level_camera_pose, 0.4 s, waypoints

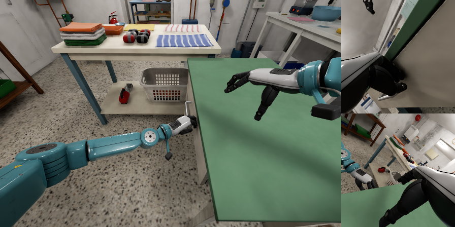R 210 250 291, -14 97 21, -55 -26 79, 96, tips 15 -12 123, 21 102 126, 4 106 126. L 100 477 373, 58 72 39, -60 70 -40, 10, tips 15 -33 125, 21 -56 124, 4 -61 125. Base. Head 0 46. Camera 1217, 0 72 70, 100 0 0
R553562323486597521445474579096t500500500i500500500m500500500 L525619343558572539440570460010t500500500i500500500m500500500 B500500500 E500500

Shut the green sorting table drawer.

Rt500501500i500504498 L525619343558572539440570460018t500501500i501485504m500499500 E499500
